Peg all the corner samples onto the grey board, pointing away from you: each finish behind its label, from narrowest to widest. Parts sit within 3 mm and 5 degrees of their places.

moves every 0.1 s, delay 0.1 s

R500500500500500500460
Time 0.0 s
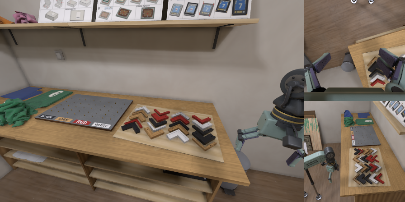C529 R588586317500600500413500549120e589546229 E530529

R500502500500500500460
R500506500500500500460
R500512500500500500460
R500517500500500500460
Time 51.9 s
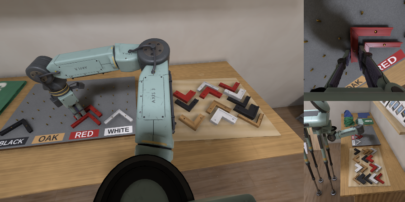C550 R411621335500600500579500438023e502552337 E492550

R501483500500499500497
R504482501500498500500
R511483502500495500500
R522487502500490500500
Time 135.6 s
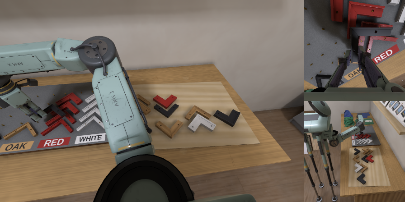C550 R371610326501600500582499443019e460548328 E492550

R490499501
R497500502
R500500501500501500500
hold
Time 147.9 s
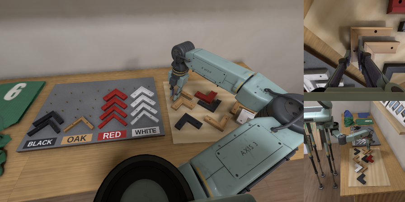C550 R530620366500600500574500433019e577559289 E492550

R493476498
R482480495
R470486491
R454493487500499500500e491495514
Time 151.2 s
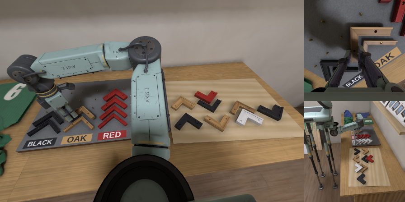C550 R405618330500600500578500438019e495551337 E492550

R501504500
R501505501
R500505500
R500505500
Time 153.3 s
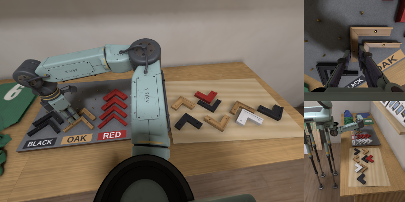C550 R405621330500600500579500439023e495552337 E492550

R500488500
R501484501500500500519
R504482501501498500500
R511483502500495500500
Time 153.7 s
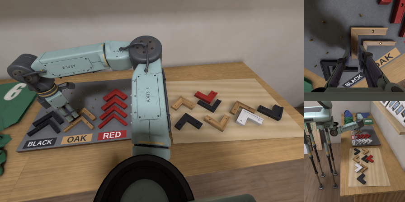C550 R406615331500600500579500439031e496549337 E492550

R522487504500489500500
R535491508500483500500
R549496511500477500500
R558499514500472500500
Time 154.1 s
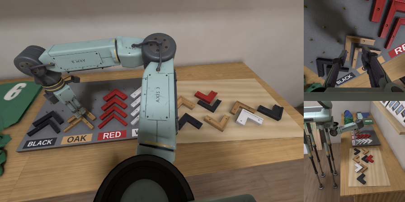C550 R420611333500600500591501459042e510549335 E492550

R563501515500469500500e561515490
R566501515500468499500e563518485
R566500514500468499500e560518480
R567500515500467499500
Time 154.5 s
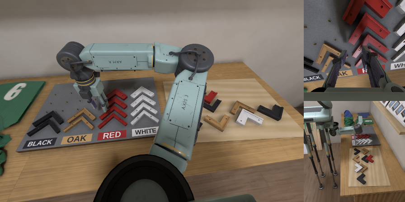C550 R446611340499600501600501503042e537555329 E492550

R567500515500467499500
R567501515500467499500
R567500515500467499500
R567500515500467499500e543507460
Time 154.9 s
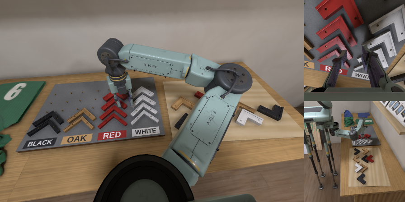C550 R474611346499600501587500548042e559563315 E492550

R566500514500467499500e537502459
R567500515500467499500e532498458
R568501515500467499500e528497458
R567501515500467499500e523502463
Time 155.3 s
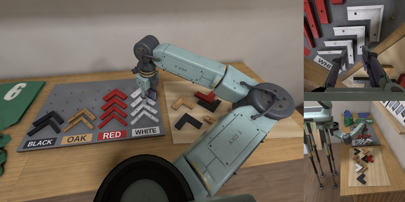C550 R502611352499600500557500582042e573563297 E492550

R567500515500466499500e519504467
R567500516500466499500e515496468
R566500515500467499500e511498474
R566499515500467499500e509503479
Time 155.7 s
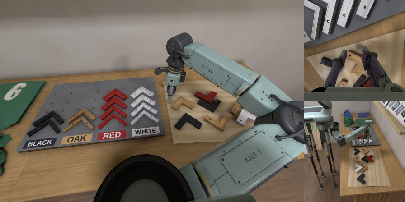C550 R530611358500600500512500599042e580564284 E492550

R565500515501467500500
R568501515501466500500e504496487
R567501515500467499500e502492491
R566500516501467499500e500495498
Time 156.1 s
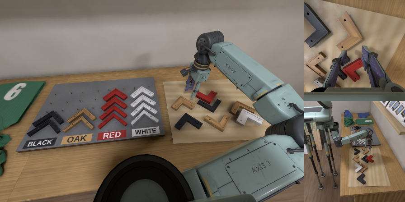C550 R558611364499600499466500594042e582564278 E492550

R564502515501468499500e500504502
R557506513501471499500
R545510511500477499500
R531513508500484499500
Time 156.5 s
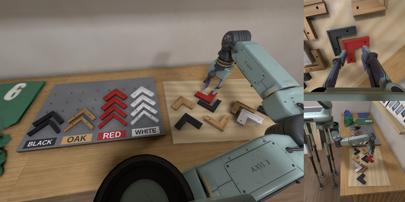C550 R582613369499600499432500573042e582566280 E492550

R516513506501491499500
R507511503501495499500
R502509502
R500507501
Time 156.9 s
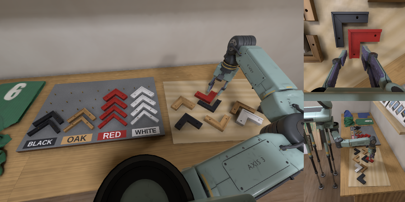C550 R586618370500600500426500567042e582569281 E492550

hold
R499502500
hold
hold
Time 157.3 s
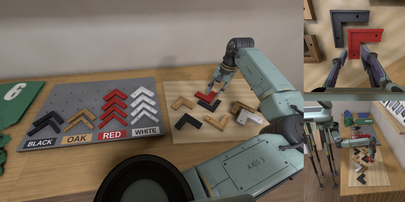C550 R586619370500600500426500567042e582569281 E492550

hold
R501502500
R501505501
R501508501
R500510501
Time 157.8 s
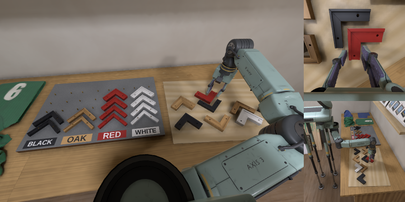C550 R586621371500600500426500567042e582570281 E492550

R500511500
R500509500
R500506500
R500503500500500500486
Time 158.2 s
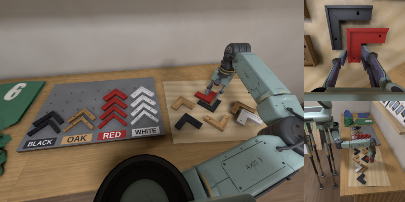C550 R586625371500600500426500567042e582572281 E492550

hold
hold
hold
hold
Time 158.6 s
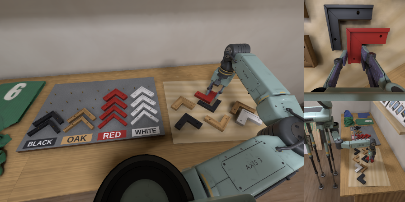C550 R586625371500600500426500567036e582572281 E492550

hold
R500499500500500500490
R500495500
R500490500
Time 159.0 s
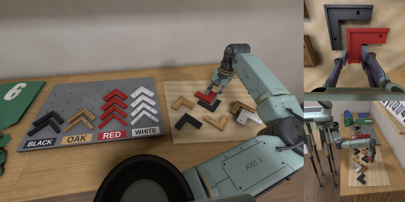C550 R586624371500600500426500567035e582572281 E492550

R500483500
R499478500
R497475500500502500500
R493475500500504500500
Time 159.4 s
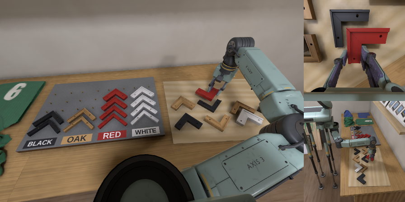C550 R586616371500600500426500568035e582567281 E492550

R483480501500510500500
R471487503500517500500
R457493504499526500500
R446497504499532500500
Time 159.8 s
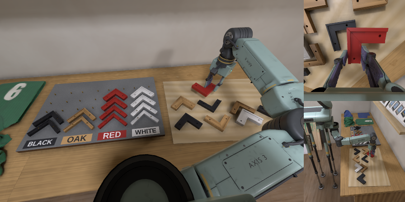C550 R575610372500600500444500583035e581563283 E492550

R438499505500536501500
R437500505500538501500
R435500505500539501500
R436500505500539500500
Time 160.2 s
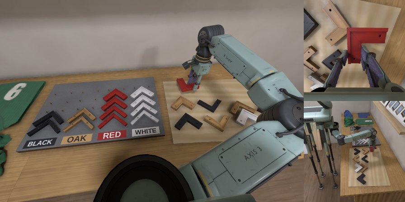C550 R549610374501600500494500600035e577560289 E492550

R435500505500539501500
R437500505500539501500
R437500505500539501500
R435500505500539501500
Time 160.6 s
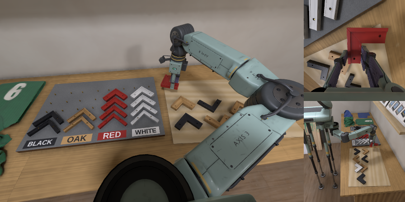C550 R522610376500600500548500588035e570556300 E492550

R435500505500539500500
R436500505500539500500
R435499505501540501500
R436499505501539501500
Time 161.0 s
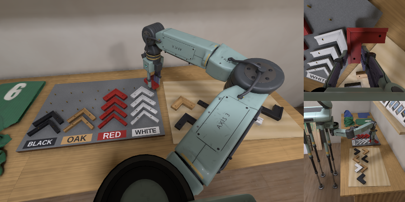C550 R495610378500600500587500548035e557551313 E492550

R437499505500539500500
R436500505500539500500e457493529
R435500505501539500500e456496527
R435500505501539501500e455505527
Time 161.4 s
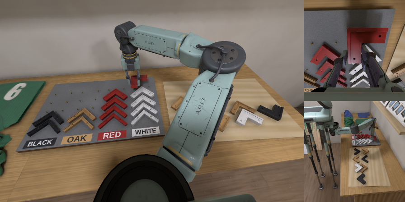C550 R468610380501600500600499496035e539547325 E492550

R437502505501538501500e454509526
R443505504500535500500
R454508504500529500500
R465510503501522501500
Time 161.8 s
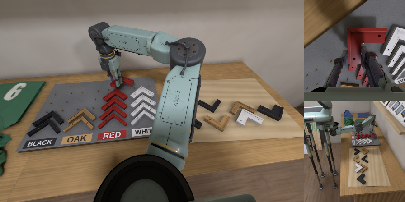C550 R445612382501600499586499449035e521550333 E492550

R479511502501514501500
R490511501501507500500
R497509500
R499507500
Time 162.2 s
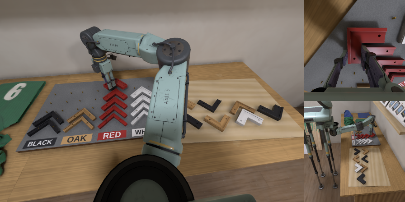C550 R438616382500600500578500438035e516551335 E492550

R500504500
hold
hold
hold
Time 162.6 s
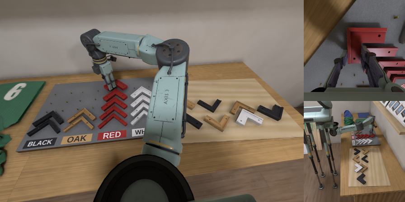C550 R438617382500600501579500438035e516552335 E492550

hold
R500499500
R500498500
R500497499
hold
R500500499
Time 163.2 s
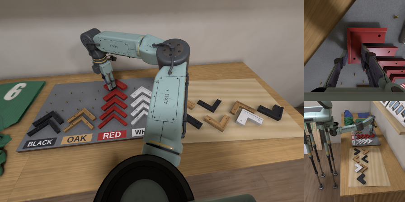C550 R438616382500600500578500438035e516551335 E492550

R500503499
R500505500
R500507500
R500508500
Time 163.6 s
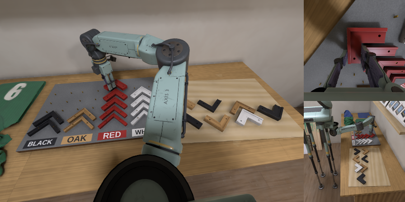C550 R438618382501600501578500438036e515552336 E492550

R501509500
R501508500
R501507501
R501507501
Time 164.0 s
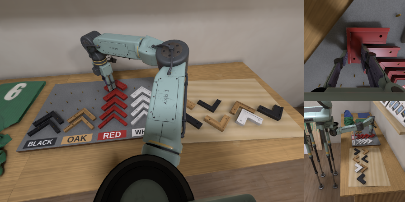C550 R438619382501600501579500438036e515552336 E492550

R500500501500500500500
R501499501
hold
R500499499
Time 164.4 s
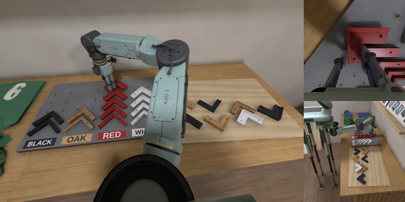C550 R438619382500600500579500438036e516552335 E492550

hold
hold
R501499500
R501498500
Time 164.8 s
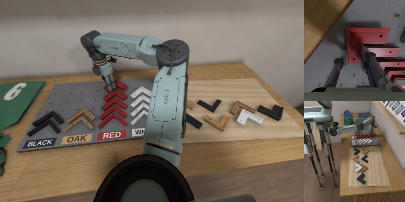C550 R438619382501600501579500438036e516552335 E492550

R500497500
hold
R499499501
R500502501
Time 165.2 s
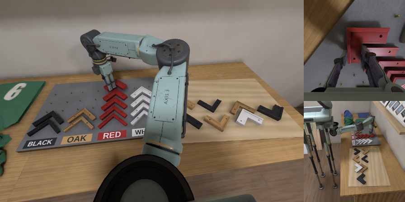C550 R438618382501600501579500438036e516552335 E492550

R500504500
R500506500
R500506500
R500506500499499501500
